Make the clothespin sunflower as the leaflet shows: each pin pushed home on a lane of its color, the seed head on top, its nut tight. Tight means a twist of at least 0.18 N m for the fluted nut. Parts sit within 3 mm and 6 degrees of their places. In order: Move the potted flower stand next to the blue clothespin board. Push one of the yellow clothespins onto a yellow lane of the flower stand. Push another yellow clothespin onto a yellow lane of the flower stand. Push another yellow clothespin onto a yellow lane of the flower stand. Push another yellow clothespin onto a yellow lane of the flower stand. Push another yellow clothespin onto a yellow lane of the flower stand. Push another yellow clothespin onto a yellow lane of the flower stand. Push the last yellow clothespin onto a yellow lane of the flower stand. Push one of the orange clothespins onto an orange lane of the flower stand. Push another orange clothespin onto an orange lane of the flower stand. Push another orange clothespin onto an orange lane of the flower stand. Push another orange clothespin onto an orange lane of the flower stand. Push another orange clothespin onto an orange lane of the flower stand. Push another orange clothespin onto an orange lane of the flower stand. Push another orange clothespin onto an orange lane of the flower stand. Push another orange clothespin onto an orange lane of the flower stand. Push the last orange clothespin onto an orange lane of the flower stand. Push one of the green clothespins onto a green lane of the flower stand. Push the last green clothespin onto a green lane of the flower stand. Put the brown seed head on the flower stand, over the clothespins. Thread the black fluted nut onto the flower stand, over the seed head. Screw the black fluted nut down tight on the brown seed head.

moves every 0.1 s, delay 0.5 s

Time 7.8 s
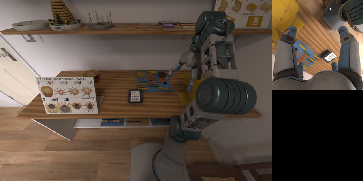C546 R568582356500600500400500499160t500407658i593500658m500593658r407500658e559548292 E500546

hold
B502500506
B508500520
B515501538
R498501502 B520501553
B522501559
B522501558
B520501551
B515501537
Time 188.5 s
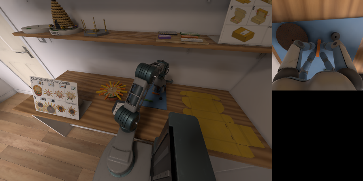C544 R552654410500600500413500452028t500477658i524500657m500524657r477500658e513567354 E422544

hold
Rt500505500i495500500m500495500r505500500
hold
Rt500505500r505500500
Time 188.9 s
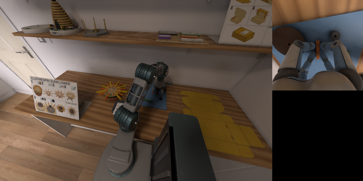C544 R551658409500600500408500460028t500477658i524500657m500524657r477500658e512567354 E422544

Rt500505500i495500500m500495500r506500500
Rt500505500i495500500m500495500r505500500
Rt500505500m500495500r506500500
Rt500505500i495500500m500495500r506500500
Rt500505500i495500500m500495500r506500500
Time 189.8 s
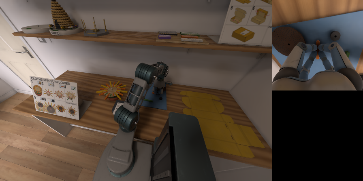C544 R551658409500600500408500460011t500486658i516500657m500516657r485500658e512567354 E422544

Rt500510494i486500492m500484493r517500492
Rt500514491i481500487m500479489r522500488
Rr522500487
hold
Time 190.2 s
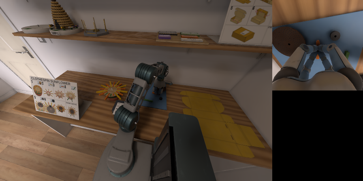C544 R551658409500600500408500460006t500490659i512500659m500514658r487500659e512567354 E422544

hold
R499490499
R496479498
R483476494500502500500
R468480488500504500500
R453483482500509500500
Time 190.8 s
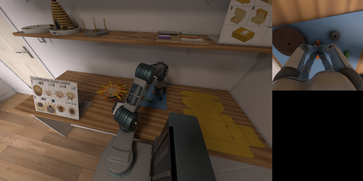C544 R551658409500600501408500460005t500490658i512500658m500514658r488500659e512567354 E422544

R444485477500514500500
R440486476500517500500
R439486476499518501500
R439486476499519501500
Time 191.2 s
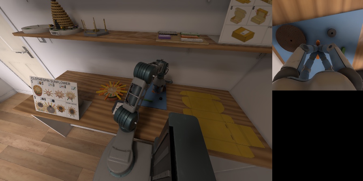C544 R548651408500600501408500461005t500490658i512500658m500514658r488500659e509564351 E422544

R439486476499519501500
R439486476499518501500
R439486476500518501500
R439487476500518501500
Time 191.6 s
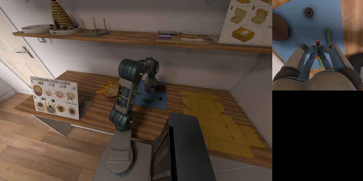C544 R523643398501600502402501482005t500490658i512500658m500514658r488500659e486553336 E422544

R438488476499518501500
R439490477499517501500
R442493477499515501500
R450502480499511501500
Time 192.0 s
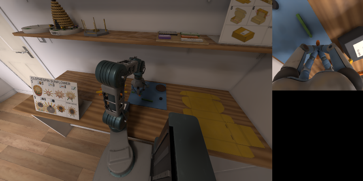C544 R500638389500600502400500506005t500490658i512500658m500514658r488500659e473550325 E422544

R460511485499506501500
R474516491
R487517495
R496511498
